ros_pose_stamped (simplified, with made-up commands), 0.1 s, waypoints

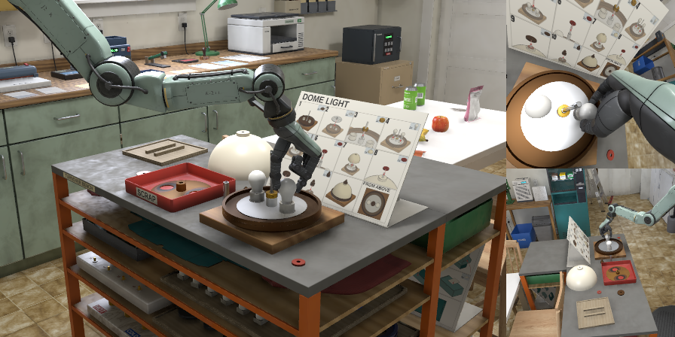R 677 -203 115, -26 0 -97, 97 2 -26, 22, tips 19 28 148, 20 84 150, 8 54 76, -13 50 69. Base. Camera 147 -1456 606, 32 90 -31, 94 -34 -1
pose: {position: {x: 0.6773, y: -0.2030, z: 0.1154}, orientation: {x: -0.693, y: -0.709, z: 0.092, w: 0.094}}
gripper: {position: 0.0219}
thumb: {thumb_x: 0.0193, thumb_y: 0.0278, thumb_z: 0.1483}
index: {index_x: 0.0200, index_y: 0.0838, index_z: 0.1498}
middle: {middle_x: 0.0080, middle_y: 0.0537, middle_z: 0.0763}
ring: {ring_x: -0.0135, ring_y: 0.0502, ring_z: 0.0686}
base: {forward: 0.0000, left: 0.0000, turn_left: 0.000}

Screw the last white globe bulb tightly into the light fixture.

pose: {position: {x: 0.6770, y: -0.2034, z: 0.1144}, orientation: {x: -0.818, y: -0.560, z: 0.075, w: 0.109}}
gripper: {position: 0.0076}
thumb: {thumb_x: 0.0206, thumb_y: 0.0393, thumb_z: 0.1462}
index: {index_x: 0.0213, index_y: 0.0726, index_z: 0.1476}
middle: {middle_x: 0.0080, middle_y: 0.0538, middle_z: 0.0761}
ring: {ring_x: -0.0135, ring_y: 0.0521, ring_z: 0.0678}
base: {forward: 0.0001, left: 0.0000, turn_left: -0.001}
